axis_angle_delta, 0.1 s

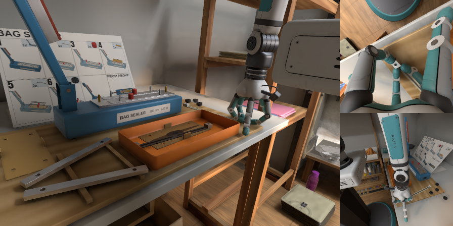R 367 -127 17, 0 0 -100, 98 20 0, 20, tips 0 -19 133, 108 -35 133, 11 15 133, -10 14 133, -111 -36 131. Base. Camera 34 494 264, 72 -61 -33, -63 -78 6

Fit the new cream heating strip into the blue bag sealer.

position: 0.0 0.0 0.0; gripper: 1.6; thumb: 0.0 0.5 -0.3; index: 0.4 -0.1 -0.5; middle: -0.2 -0.3 -0.3; ring: 0.3 -0.4 -0.3; little: -0.1 0.0 -0.2
base: 0.0 0.0 0.0
